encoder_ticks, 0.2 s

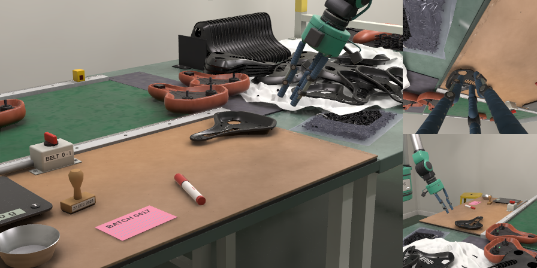R joints 19 5 73 76 68 24 -155, 683 -105 103, 38 26 -89, -90 32 -29, 31. Torso joints 238. Camera -333 1080 503, 72 -63 -30, -66 -75 -2
2261,2103,2879,2908,2822,2315,279,31,238

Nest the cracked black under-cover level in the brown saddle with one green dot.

2277,2127,2910,2857,2888,2330,285,31,238
